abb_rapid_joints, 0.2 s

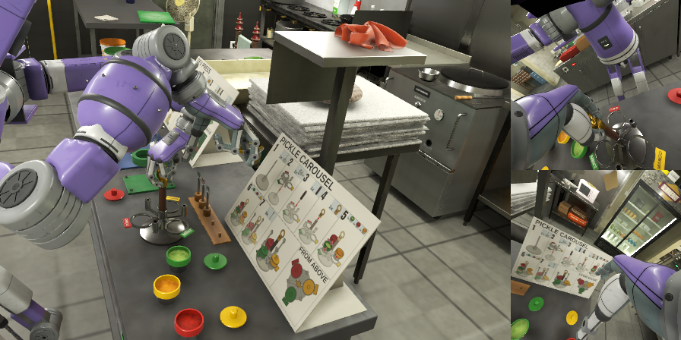R joints 122 46 -62 99 -108 100 -133, 541 -196 363, 0 0 -100, 100 0 0, 96, tips 15 -12 123, 23 106 124, 6 106 125, -10 40 66. L joints 116 28 -92 84 130 -90 -91, 436 46 165, 0 0 -100, 84 55 0, 14, tips 15 -32 124, 24 -62 125, 6 -60 124, -10 -44 55. Torso joints 452. Base. Camera 454 -907 748, 19 85 -49, 98 -16 11
T_ROB_R: MoveAbsJ [122.2,46.0,-61.6,99.2,-108.0,99.9,-133.4], vmax, fine, tool0;
T_ROB_R: g_MoveTo 96.0;
T_ROB_R: Set_thumb [15.0,-12.3,123.0];
T_ROB_R: Set_index [23.2,105.5,124.3];
T_ROB_R: Set_middle [6.1,106.3,125.3];
T_ROB_R: Set_ring [-10.0,40.3,66.1];
T_ROB_L: MoveAbsJ [116.3,28.2,-91.9,84.5,129.6,-89.8,-90.8], vmax, fine, tool0;
T_ROB_L: g_MoveTo 14.2;
T_ROB_L: Set_thumb [15.4,-31.9,123.8];
T_ROB_L: Set_index [24.2,-61.7,125.0];
T_ROB_L: Set_middle [6.4,-60.4,124.2];
T_ROB_L: Set_ring [-10.0,-43.6,55.3];
Set_torso [452.4];
Set_base [0.0,0.0,0.0];

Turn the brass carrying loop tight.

T_ROB_R: MoveAbsJ [122.2,46.1,-61.6,99.3,-107.9,99.9,-133.3], vmax, fine, tool0;
T_ROB_R: Set_thumb [14.9,-12.0,123.1];
T_ROB_R: Set_index [22.6,105.6,124.2];
T_ROB_R: Set_middle [5.4,106.3,125.3];
T_ROB_R: Set_ring [-10.1,40.2,66.3];
T_ROB_L: MoveAbsJ [117.0,30.5,-92.8,87.3,130.0,-85.2,-85.5], vmax, fine, tool0;
T_ROB_L: g_MoveTo 12.3;
T_ROB_L: Set_thumb [16.4,-31.9,123.8];
T_ROB_L: Set_index [24.2,-62.7,125.0];
T_ROB_L: Set_middle [6.4,-61.4,124.2];
T_ROB_L: Set_ring [-10.0,-43.7,55.3];
Set_base [0.0,0.1,0.0];
